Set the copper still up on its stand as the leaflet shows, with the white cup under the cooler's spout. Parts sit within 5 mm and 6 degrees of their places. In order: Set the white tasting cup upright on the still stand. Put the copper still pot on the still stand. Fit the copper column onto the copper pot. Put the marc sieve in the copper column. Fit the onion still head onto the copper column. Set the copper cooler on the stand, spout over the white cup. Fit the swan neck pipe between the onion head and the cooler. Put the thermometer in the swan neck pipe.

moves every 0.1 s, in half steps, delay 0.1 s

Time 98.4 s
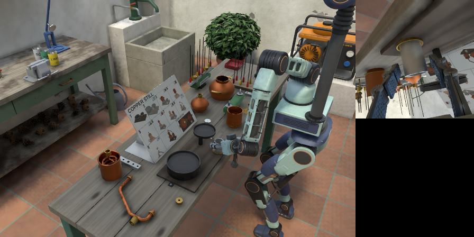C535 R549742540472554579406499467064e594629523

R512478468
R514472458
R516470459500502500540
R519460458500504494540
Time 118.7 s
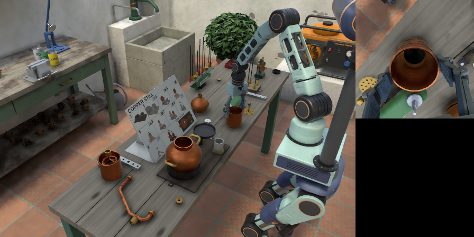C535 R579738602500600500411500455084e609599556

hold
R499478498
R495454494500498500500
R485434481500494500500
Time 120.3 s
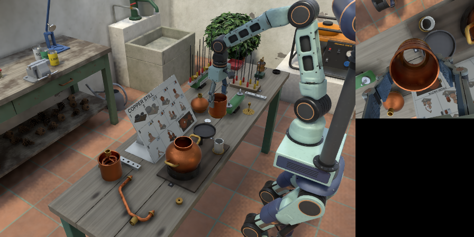C535 R547694563500600500433501426084e613582524

R439462426499480502500
R437464423499480502500
R437468423500480500500
R436474421498480499500
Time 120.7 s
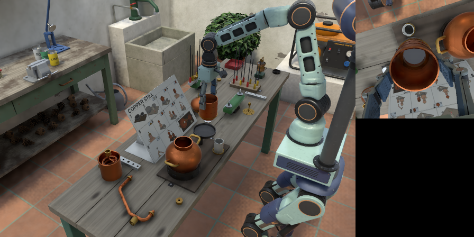C535 R533686547501600500445501416084e611582521

R438480421498482501500
R436484421499484502500e463514506
R434488420499484502500
R434496420498484501500
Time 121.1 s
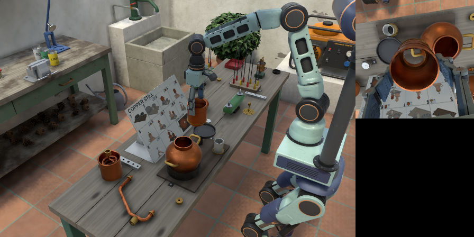C535 R519682529501600500457501410084e603585521

R437504423498486501500
R448520435499488502500
R462534451499490502500
R482540478
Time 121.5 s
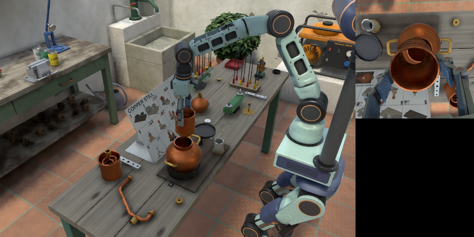C535 R506685514501600500467500406084e591590520

R495538494
R500522500
hold
hold
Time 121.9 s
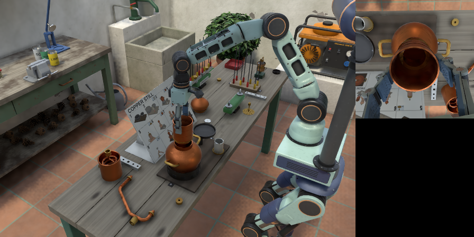C535 R504691512500600500468500405084e587592520

R502498501
hold
R502502499
R502508499
R502510499
R502510499
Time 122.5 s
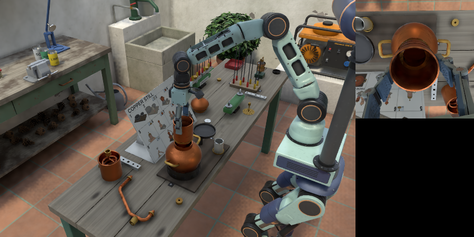C535 R505692512500600500468500405084e587592520

R501508498
R501508498
R500510500
R500510500
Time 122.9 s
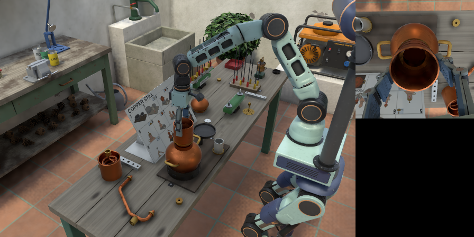C535 R505695512500600500468500405084e587593521

R500508500
R502508501
R502508501
R500508500
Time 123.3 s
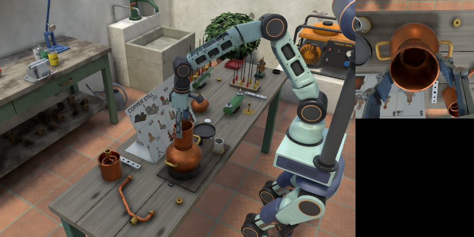C535 R505697512500600500468500405084e586593521

R500506500
R500506500500498500523
hold
R500502500500500500500
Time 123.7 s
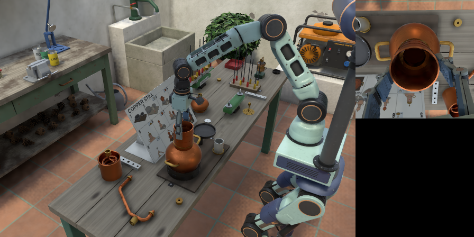C535 R505698512500600500468500405084e585594521

R500500500
hold
hold
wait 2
R500480500
